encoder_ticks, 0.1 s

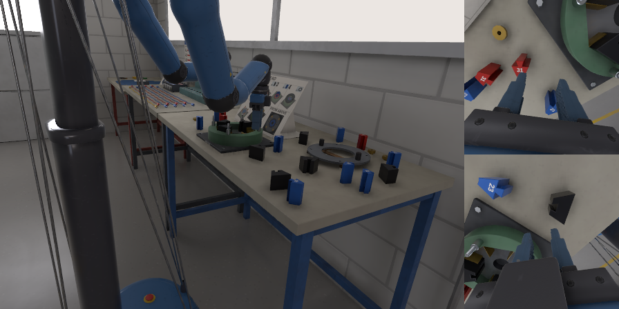R joints -30 24 86 0 -110 80, 508 29 120, 0 0 -100, -77 -63 0, 30. L joints 20 32 74 0 -106 104, 588 399 130, 0 0 -100, -84 -55 1, 48. Torso joints 805. Base. Camera -223 -827 402, 55 76 -34, 82 -57 4
1711,2319,3024,2050,802,2962,30,2274,2415,2887,2050,840,3226,48,805,0,0,2048

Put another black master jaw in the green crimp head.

1735,2272,3058,2049,813,3104,55,2275,2415,2886,2049,842,3226,48,805,0,0,2048
